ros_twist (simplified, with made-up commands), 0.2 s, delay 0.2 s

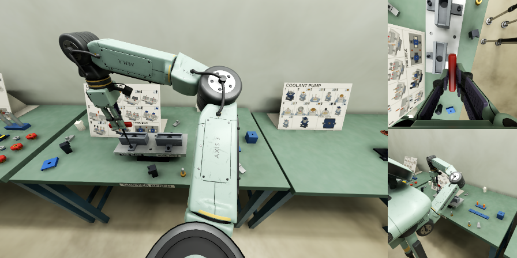R 623 297 232, 0 0 -100, -99 -12 0, 15. Base. Head 1 41. Camera 241 2 538, 76 2 -65, 2 -100 0

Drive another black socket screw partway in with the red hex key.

twist: {linear: {x: -0.002, y: 0.000, z: 0.001}, angular: {x: 0.00, y: 0.01, z: 1.99}}
gripper: {position: 0.000}
cmd_vel: {linear: {x: 0.000, y: 0.000}, angular: {z: 0.00}}
head: {pan: 0.00, tilt: 0.00}
